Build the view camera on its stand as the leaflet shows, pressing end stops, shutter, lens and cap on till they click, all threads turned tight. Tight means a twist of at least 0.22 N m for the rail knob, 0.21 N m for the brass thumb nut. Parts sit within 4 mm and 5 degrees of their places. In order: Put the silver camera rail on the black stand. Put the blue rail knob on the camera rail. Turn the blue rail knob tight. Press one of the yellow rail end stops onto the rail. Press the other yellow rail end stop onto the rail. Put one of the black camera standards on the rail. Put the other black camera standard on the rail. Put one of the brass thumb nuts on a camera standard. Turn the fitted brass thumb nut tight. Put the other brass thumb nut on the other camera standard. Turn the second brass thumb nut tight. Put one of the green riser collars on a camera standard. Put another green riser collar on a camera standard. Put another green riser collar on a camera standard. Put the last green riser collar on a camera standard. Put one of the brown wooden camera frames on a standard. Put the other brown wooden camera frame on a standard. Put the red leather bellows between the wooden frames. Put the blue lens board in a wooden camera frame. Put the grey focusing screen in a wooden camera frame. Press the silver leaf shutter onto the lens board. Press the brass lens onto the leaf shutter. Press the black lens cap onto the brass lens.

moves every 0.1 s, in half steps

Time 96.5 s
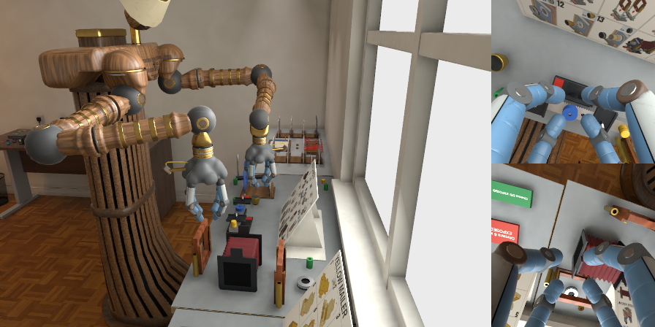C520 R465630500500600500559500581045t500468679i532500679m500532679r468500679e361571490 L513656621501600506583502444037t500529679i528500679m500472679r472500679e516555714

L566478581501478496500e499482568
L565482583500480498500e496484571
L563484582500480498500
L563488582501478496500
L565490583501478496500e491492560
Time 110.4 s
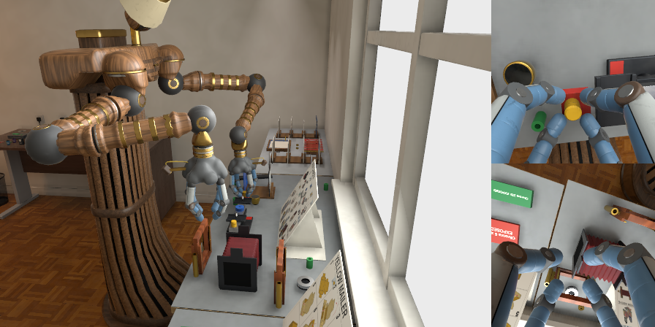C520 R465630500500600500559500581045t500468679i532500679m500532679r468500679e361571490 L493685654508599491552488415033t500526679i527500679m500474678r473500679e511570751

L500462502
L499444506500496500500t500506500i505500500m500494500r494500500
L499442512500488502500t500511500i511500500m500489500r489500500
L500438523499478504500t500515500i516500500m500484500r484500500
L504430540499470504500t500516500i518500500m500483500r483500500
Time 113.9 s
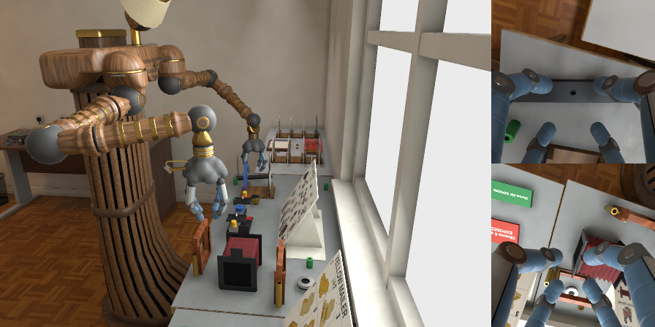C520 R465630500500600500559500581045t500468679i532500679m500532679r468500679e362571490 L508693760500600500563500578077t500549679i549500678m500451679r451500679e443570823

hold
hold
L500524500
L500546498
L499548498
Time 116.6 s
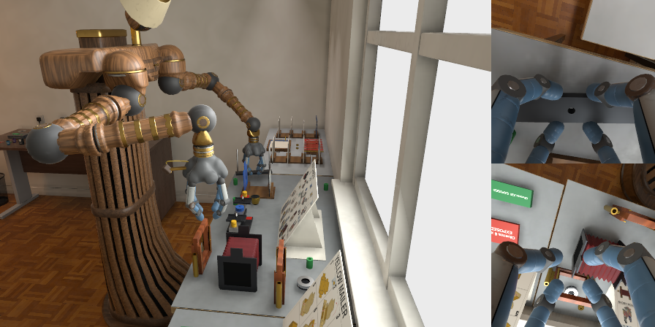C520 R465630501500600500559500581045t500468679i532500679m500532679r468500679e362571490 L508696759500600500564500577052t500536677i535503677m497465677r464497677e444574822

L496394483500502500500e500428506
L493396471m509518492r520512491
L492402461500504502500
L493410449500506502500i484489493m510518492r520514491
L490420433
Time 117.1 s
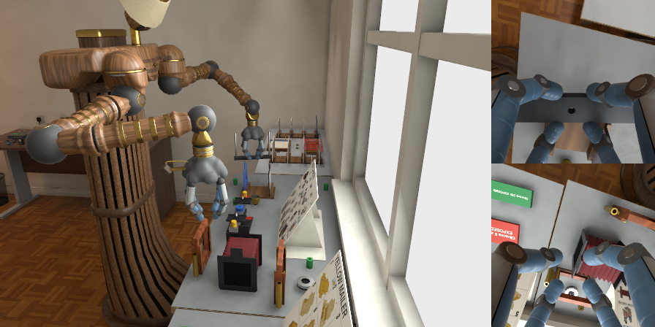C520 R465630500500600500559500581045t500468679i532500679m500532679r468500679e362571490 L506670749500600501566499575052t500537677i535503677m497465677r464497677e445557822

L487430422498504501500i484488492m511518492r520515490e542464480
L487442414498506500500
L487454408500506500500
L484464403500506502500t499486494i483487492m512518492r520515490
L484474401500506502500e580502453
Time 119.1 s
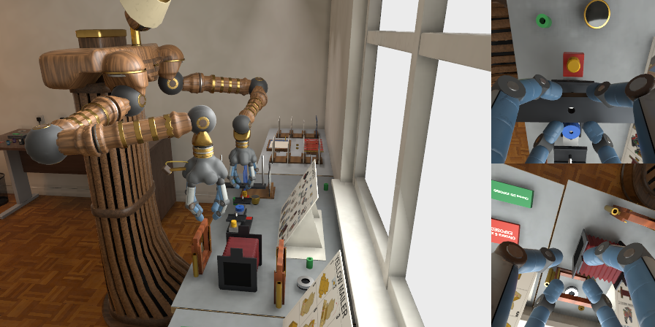C520 R465630500500600500559500581045t500468679i532500679m500532679r468500679e361571490 L492670642500600500580500560052t500537677i535502677m497465677r464497677e513574742

L493542471e504528462
L496530491
L500510502
hold
Lt499486494m516519491
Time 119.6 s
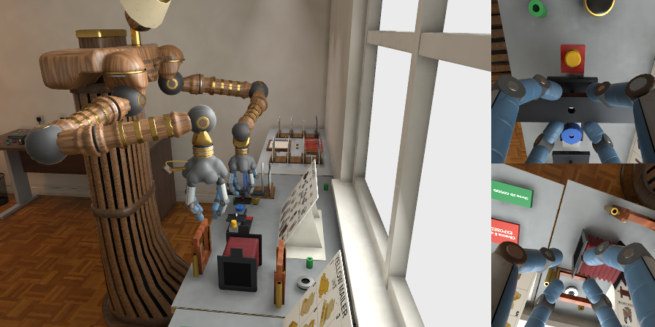C520 R465630500500600500559500581045t500468679i532500679m500532679r468500679e361571490 L491676639500600500580500560052t500537677i535502677m497465677r464497677e513578738

Lt499486494
Lt499486494
L499500504500502500500t499486494i482485491
L501502504t499486494
L500504502t499486494
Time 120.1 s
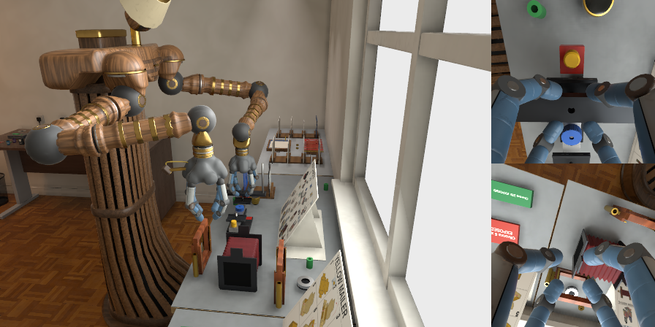C520 R465630500500600500559500581045t500468679i532500679m500532679r468500679e361571490 L492677639500600500581500559052t500537677i535502677m498465677r464497677e513578738

L498506501t499486494
L498506501t499486494
L500506502t499486494
L500506502t499486494
L497506503t498486494
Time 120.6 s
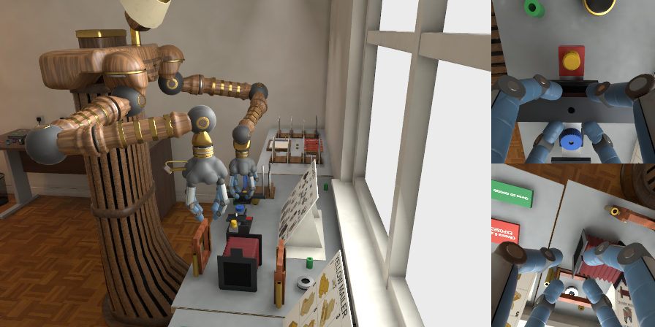C520 R465630500500600500559500581045t500468679i532500679m500532679r468500679e361571490 L492680639500600500581500559052t500537677i535502677m498465677r464497677e513580737

L497506503t498486494
L500506502t498486494
L500508502t498486494
L498508501t498486494
L497506503t498486494
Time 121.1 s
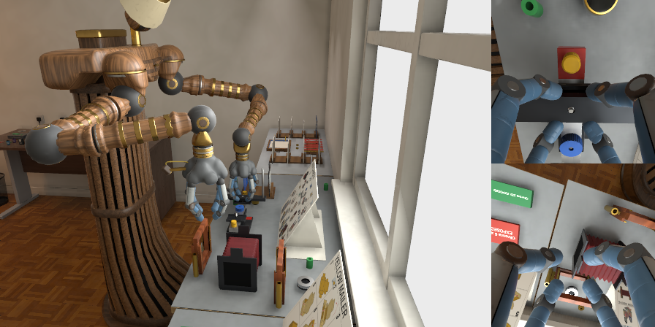C520 R465630500500600500559500581045t500468679i532500679m500532679r468500679e361571490 L492683639500600500581500559052t500537677i535502677m498465677r464497677e512582737

L497506503t498486494
L498506501t498486494
L498504501t498486494
Lt498486494
Lt498486494
Lt498486494
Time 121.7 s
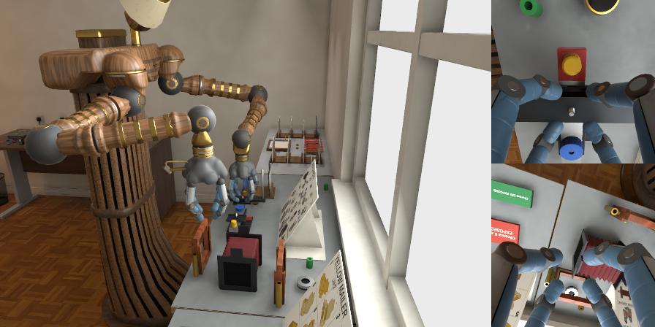C520 R465630500500600500559500581045t500468679i532500679m500532679r468500679e361571490 L491684639500600500581500559052t500537677i535502677m498465677r464497677e512583737

Lt498486494
L500502502t499493497i491496496m504510496r510504496
L500500502t500501500i499500500m500501500r501500500
Li501500500m500499500r499500500
Lt500502500i502499500m500498500r498501500
Lt500502500i502498500m501498500r498502500
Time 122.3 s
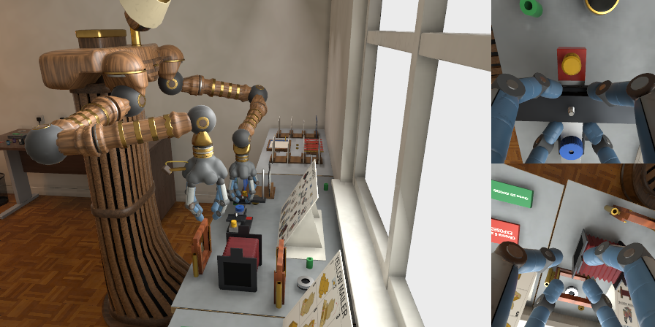C520 R465630500500600500559500581045t500468679i532500679m500532679r468500679e361571490 L492684639500600500581500559056t500538677i537504677m497463677r463496677e512583737

Lt500503500i503498500m501497500r497502500
Lt500511501i512498501m502489501r490502501
Lt500514501i516497501m503485501r486503501
Lt500515502i516497502m503484502r485503502
Lt500504501i513498502m502491501r490502501
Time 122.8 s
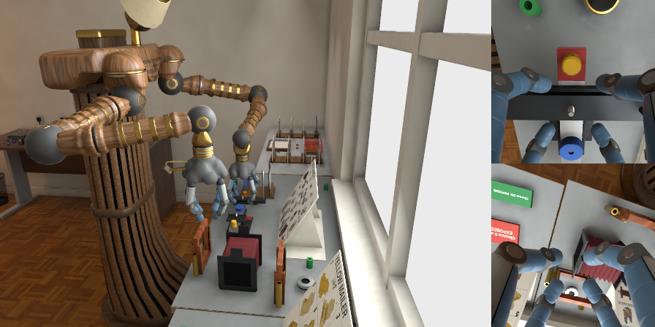C520 R465630500500600500559500581045t500468679i532500679m500532679r468500679e361571490 L492684639500600500581500559087t500554679i553500678m500448679r448500679e512583737

L498494501t500499501i502500501m500499501r498501501
L497472503t500496500i497500500r502500500
L497452505500498500500i497500500e505470505
L490448514500488502500i499500500r501500500e502470515
L485450527500478502500t500494498i493500498m500508498r507500498
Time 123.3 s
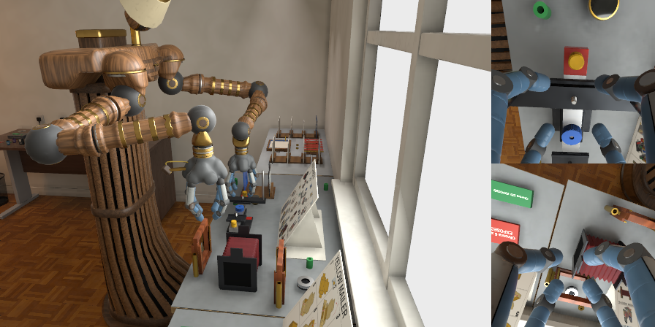C520 R465630500500600500559500581045t500468679i532500679m500532679r468500679e361571490 L490675641499600499577501564082t500550679i553500679m500449679r448500679e513578739

L479450550500472500500t500498500i497500500m500503500r502500500
L478448569500466500500t500496499i493500498m500507498r506500498
L487448581500462500500t500491498i486500496m500514496r514500496
L498452588502462500500t500501501i500500501m500498501r500500501e473472588
L511458587501464502500t500504501e467468589
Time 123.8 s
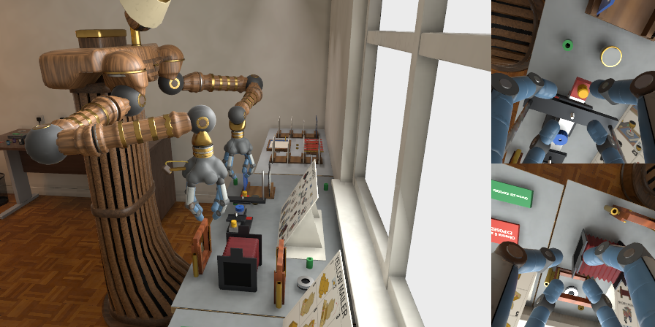C520 R465630500500600500559500581045t500468679i532500679m500532679r468500679e361571490 L488661661500600499552501586067t500544678i543500677m500457677r457500677e507572760

L525460587501464502500r492500503e460470593
L539464589501462502500e453468595
L552468588502464500500m500499500
L561472584502466500500
L571476578502466500500
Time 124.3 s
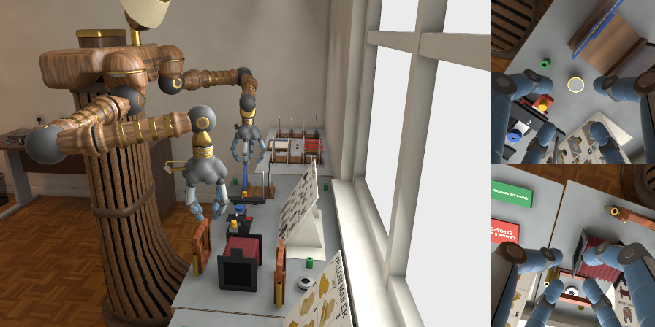C520 R465630500500600500559500581045t500468679i532500679m500532679r468500679e361571490 L501652684499600499519501598078t500549679i548500679m500451679r452500679e494564785

L578482574502468500500
L582486567500470500500e468486537
L587492562500470498500e477486527
L590496560500472498500
L593500557500474498500
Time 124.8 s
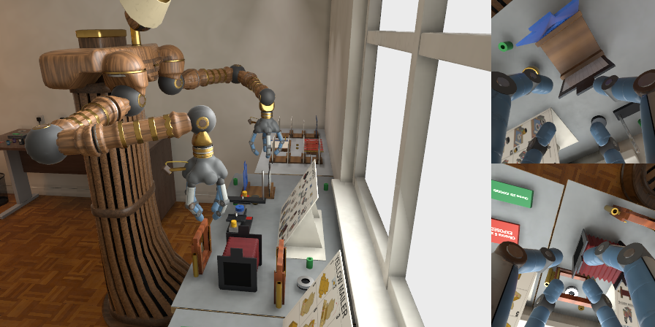C520 R465630500500600500559500581045t500468679i532500679m500532679r468500679e361571490 L525650701499600499491501600078t500549679i548500679m500451679r452500679e485562796

L594504551500474498500
L595510547502474499500e508508492
L596514543502476499500e517508482
L597520539500476498500e520510478
L596526537500478498500e523518473
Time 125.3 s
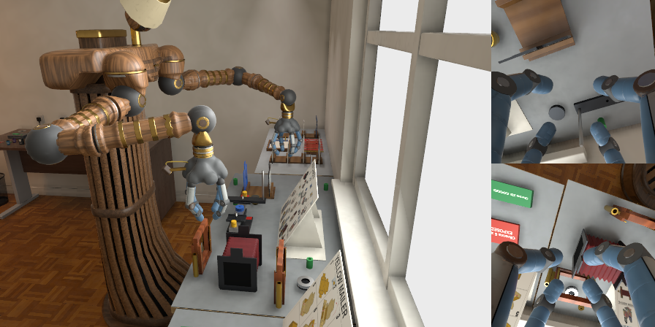C520 R465630500500600500559500581045t500468679i532500679m500532679r468500679e361571490 L552654713498600499468500595078t500549679i548500679m500451679r452500679e487564794

L594534535501478496500e527524468
L593542530501478496500e531528460
L588552527501480496500
L583560523501482496500
L573574521501482496500
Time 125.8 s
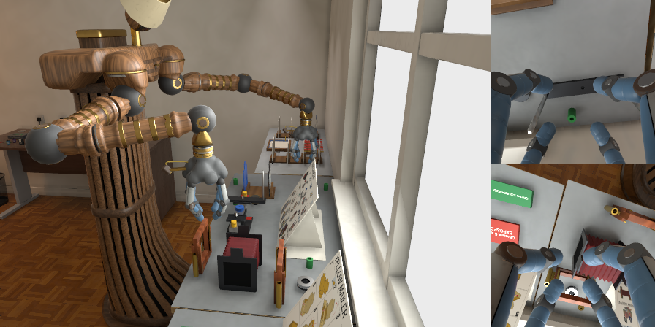C520 R465630500500600500559500581045t500468679i532500679m500532679r468500679e361571490 L577668721499600499450500587078t500549679i548500679m500451679r452500679e494573783

L564582516501482496500e528548445
L545590510501484496500e524548448
L530590506501488496500
L514580503501492496500
L504562501
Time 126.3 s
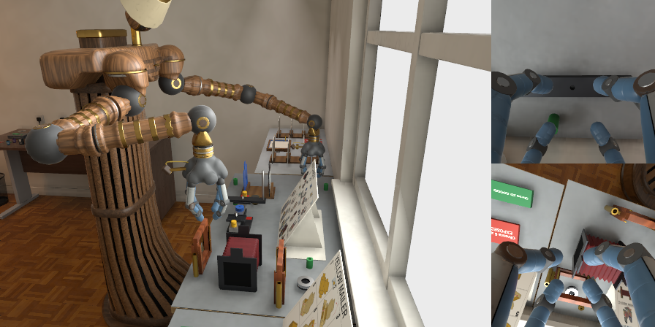C520 R465630500500600500559500581045t500468679i532500679m500532679r468500679e361571490 L587690724499600499440500580078t500549679i548500679m500451679r452500679e499587771

L499536498
L498512500500500498500
hold
hold
L498522501
L498544501e506522477
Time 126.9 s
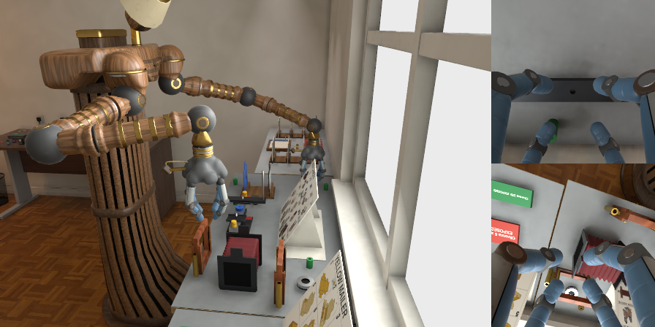C520 R465630500500600500559500581045t500468679i532500679m500532679r468500679e361571490 L587695723500600500440500580078t500549679i548500679m500451679r452500679e499591769

L496548499
L498538501
L498532501
L498528501
L497516503
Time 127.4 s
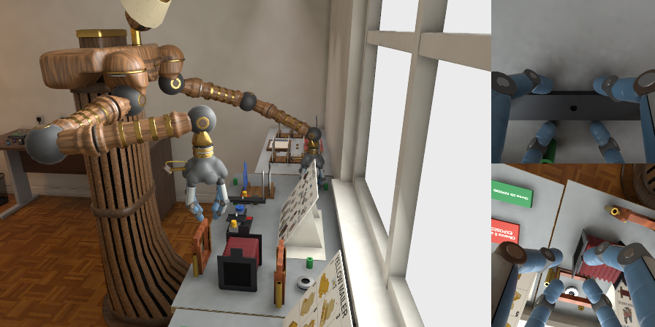C520 R465630500500600500559500581045t500468679i532500679m500532679r468500679e361571490 L587706723500600499440500580077t500549679i548500679m500452679r452500679e499596765

hold
Lt500495500i494500500m500506500r505500500
L498506501502500500500t500489500i489501500m500512500r511500500
Lt500489500i488500500m500512500r512500500
Lt500489500i488500500m500512500r512500500
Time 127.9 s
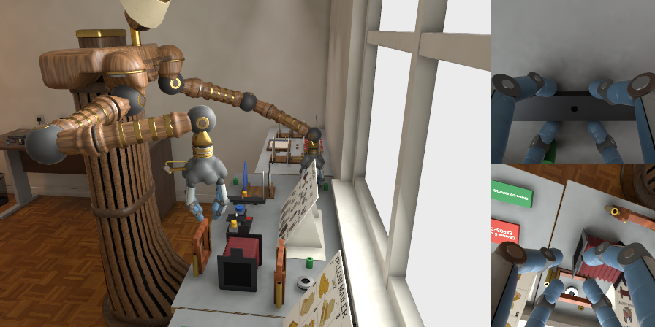C520 R465630500500600500559500581045t500468679i532500679m500532679r468500679e361571490 L587706723500600500440500580061t500540679i541500679m500460679r460500679e499596765

Lt500499499i498500499m500501499r501500499
Lt500494497i490500496m500510496r509500496
Lt500487494i481500491m500520491r519501491
Lt500483493i476499489m501525489r524501489
Lt500484493i479497491r522503490
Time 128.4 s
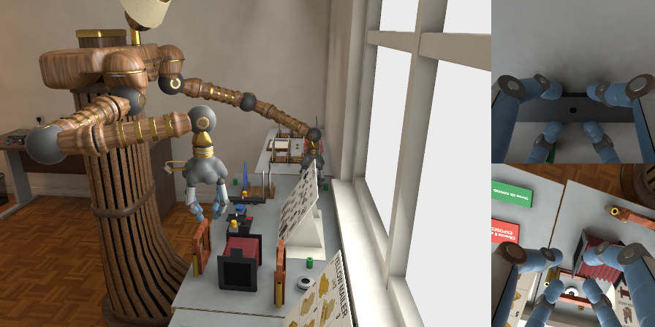C520 R465630500500600500559500581045t500468679i532500679m500532679r468500679e361571490 L587706723500600500440499580053t500537678i535503677m497465677r464497677e499597765

Li482495492m505519491r521505491
Lt500486494i483493492m506519491r519507491
Lr519508491
hold
L498490501i483492492m507519492r519510491
L496468499499504498500
L492440492499510498500t500485493i483491492m508519491r519511491e500464523
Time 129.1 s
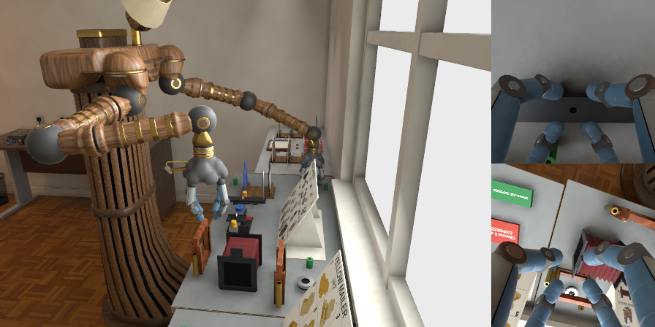C520 R465630500500600500559500581045t500468679i532500679m500532679r468500679e361571490 L587702723500600500442500581052t500537678i534504677m496465677r465497677e499595766

L478422480500518500500e502454523
L466414464500522502500i483490492m509519491r519512491e503456519
L460412455500522502500e501454519
L456414447500522500500i483489492r519514491e505452514
L452418444500522502500e504456509
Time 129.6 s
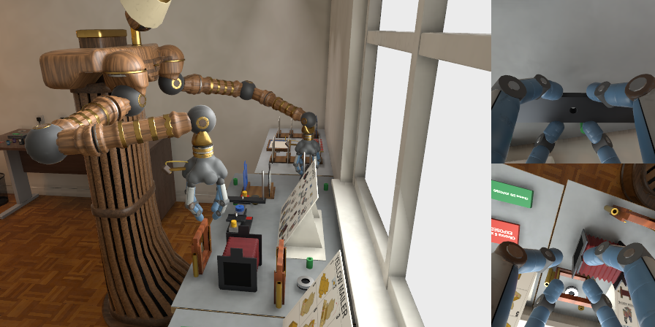C520 R465630500500600500559500581045t500468679i532500679m500532679r468500679e361571490 L577680711501600501459500591052t500537678i534503677m496465677r465497677e499582774

L451420442500522502500e505460503
L448424439500522502500i483488492m511519491r520515491e507464498
L446428437498522501500e510462492
L444432436500522502500e511464488
L445434434500522502500e516470479
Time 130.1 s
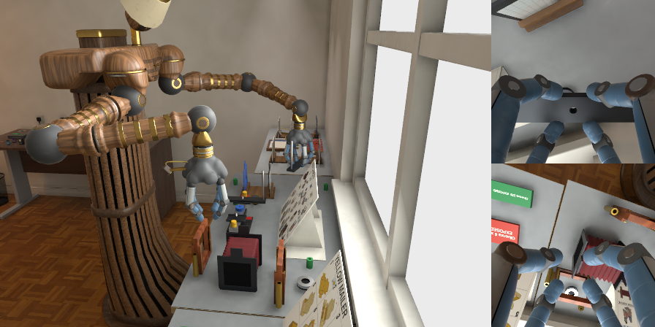C520 R465630500500600500559500581045t500468679i532500679m500532679r468500679e361571490 L563661694501600501479499598052t500537678i534503677m496465677r464497677e500571776

L444436430500522502500i483487492m512519491r520516490e517470475
L440442429500522502500e518472471
L438446428500522502500e519474468
L438448428498524501500i483486492m513519491e519472466
L436454428500524502500e521478460
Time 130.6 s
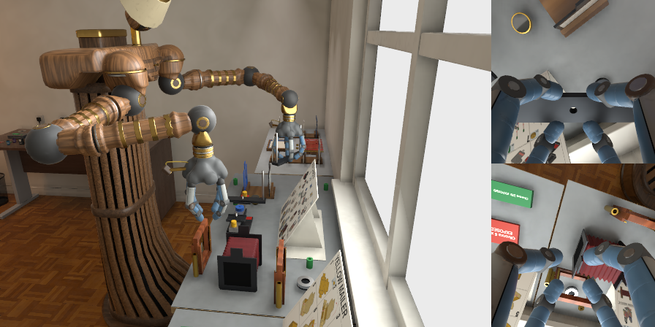C520 R465630500500600500559500581045t500468679i532500679m500532679r468500679e361571490 L546647674501600501500499600052t500537678i534503677m497465677r464497677e504562769

L435458425500524502500e523486452
L435462423500524502500t499485494i483485492m515519491e524486446
Re509504498 L433468423500524502500e525484444
L431474422500524502500e522490440
Re507506498 L431480422500524500500e523496434
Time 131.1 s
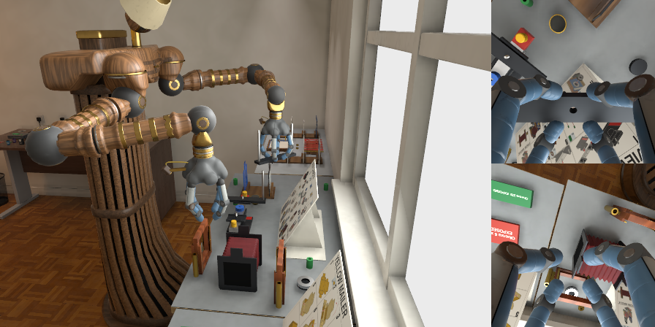C520 R465631500500600500559500581045t500468679i532500679m500532679r468500679e361572490 L528640652500600501523499597052t500537678i535503677m497465677r465497677e510558755

L432482420500524500500e522496429
L432490420498526501500e521500427
Re506504500 L429502422498526501500t499485493i482485491m516519490e517508420
L431506422498526500500e515510417
L431514422500526500500e513518410
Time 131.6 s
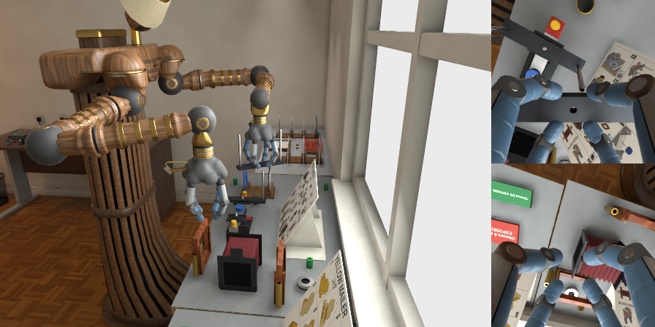C520 R465630500500600500559500581045t500468679i532500679m500532679r468500679e361571490 L510640629501600501546499589053t500537678i535503677m497465677r465497677e515558735

L433518423500526502500e510516414
L435530425498524501500e506522413
L438538428498524500500e501530416
L439546433498526500500e497532415
L444556438498526500500e492538417
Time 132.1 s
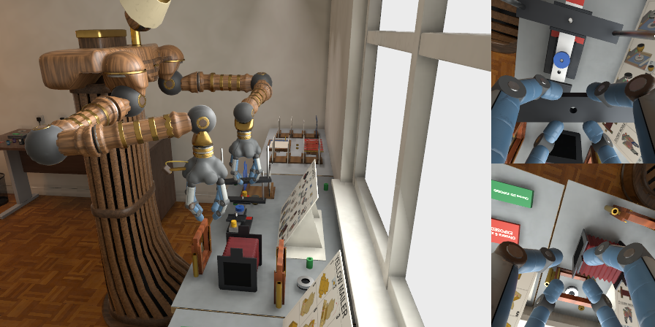C520 R465630500500600500559500581045t500468679i532500679m500532679r468500679e361571490 L493651609500600501566499575052t500537678i535503677m497465677r465497677e516564711

L448566443500524500500e489542421
L457574452498522500500t499485493e487544431
L464582462498522500500t499485493e486552449
L477574478498518501500t499485493e487548464
L489562493498510500500t499485493e490538481
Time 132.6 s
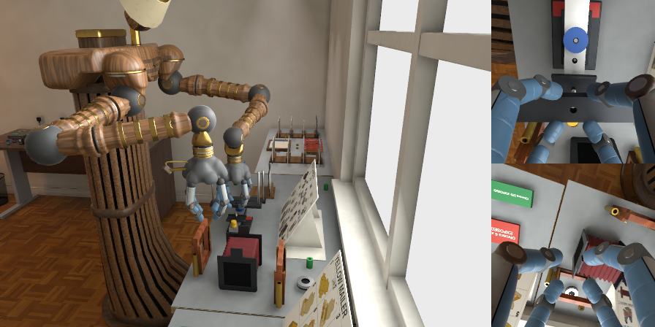C520 R465630500500600500559500581045t500468679i532500679m500532679r468500679e361571490 L484672597500600502580499561052t500537678i535503677m497465677r465497677e513576695

L496538499498506500500t499485493e494524490
L497514503498502500500t499485493e497510495
Lt499485493
Lt499485493
Lt499485493
L500496502t499484493
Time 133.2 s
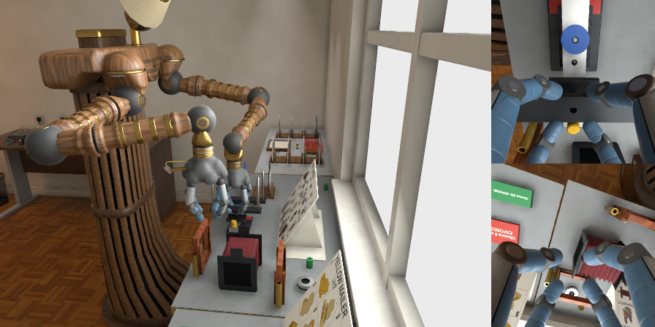C520 R465630500500600500559500581045t500468679i532500679m500532679r468500679e361571490 L484676597500600501580499559052t500537678i535503677m497465677r465497677e512579694

L500498502498502500500t499484493
L500502502t499484493
L500504502498500500500t498484492
L500506502t498484492
L497506503t498484492
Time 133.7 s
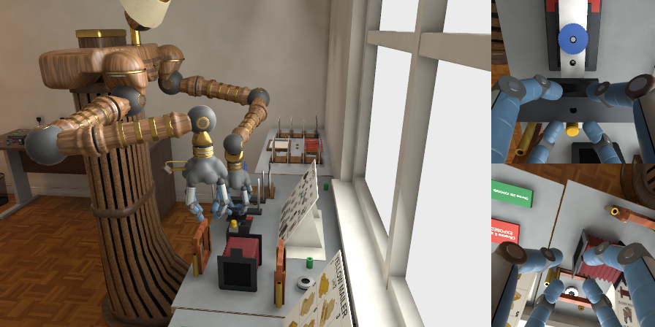C520 R465630500500600500559500581045t500468679i532500679m500532679r468500679e361571490 L484678597500600500581500559052t500537678i535503677m497465677r465497677e512580695

L497506503t498485493
L497506503t498485493
L498506501t498485493
L500506502t498484493
L500506502t498484493
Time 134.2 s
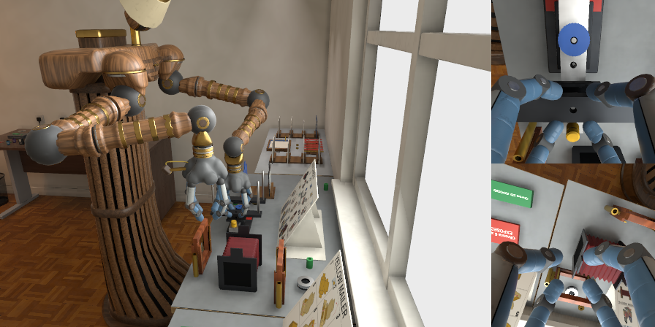C520 R465630500500600500559500581045t500468679i532500679m500532679r468500679e361571490 L484681597500600500581500559052t500537678i535503677m497465677r465497677e512582694

L500506502t498484493
L498506501t498484493
L497506503t498484493
L497506503t498484493
L500506502t498484493
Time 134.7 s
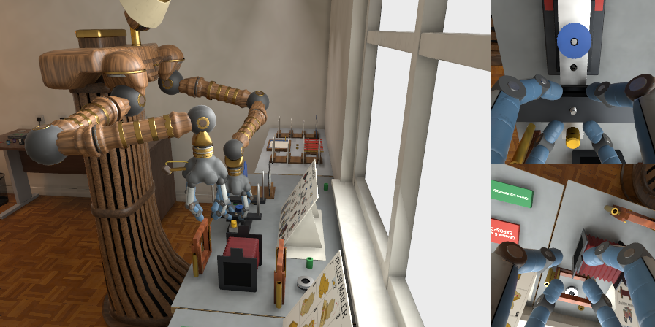C520 R465630500500600500559500581045t500468679i532500679m500532679r468500679e361571490 L484684597500600500581500559052t500537678i535503677m497465677r465497677e511584694

L500504502t498484493
Lt498485493
Lt498485493
Lt498484493
Lt498484493
Lt499492497i491496496m504510496r510504496
Lt500501500i499500500m500501500r501500500
Li501500500m500499500r499500500
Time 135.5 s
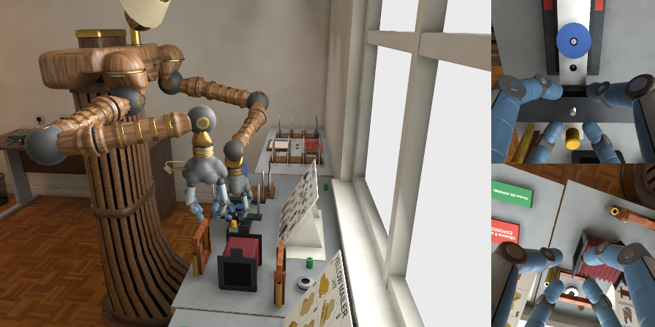C520 R465630500500600500559500581045t500468679i532500679m500532679r468500679e362571490 L484684597501600500581500559053t500537678i535504677m497464677r464496677e511584694

Lt500502500i502499500m501498500r498502500
Lt500502500i502498500m501498500r498502500
L498500501t500503500i503498500m501497500r497502500
Lt500511501i512498501m502488501r490502501
Lt500514501i516497501m503484501r488502501
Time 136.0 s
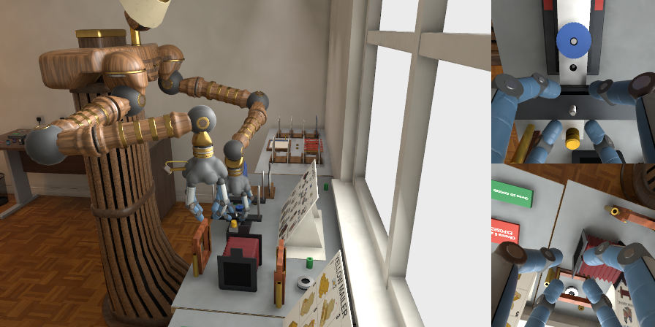C520 R465630500500600500559500581045t500468679i532500679m500532679r468500679e362571490 L484684597501600500581500559062t500542678i539502677m497460677r460498678e511584694

Lt500514501i517497501m503483501r489502501
Lt500504501i514497502m502492501r493502501
Lt500498500i503499501m500500501r497501500
R499498506500498500500 L499490504i497500500r499500500
R501500513500488500500 L499466504i495501500m500503500e504478499
